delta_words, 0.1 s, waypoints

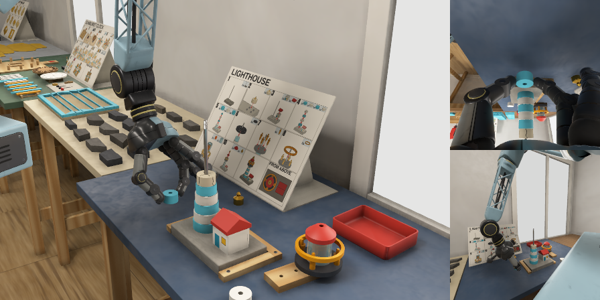R -131 515 1041, 32 88 -37, 79 -3 61, 32, tips 0 -29 176, 30 111 168, 0 26 178, -30 111 168. Camera 576, 0 37 93, 100 0 0

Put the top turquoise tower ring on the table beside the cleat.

R left 2 down 35 away 1 tipaway 1 close 14t500501500i500500500m500498500r500501499
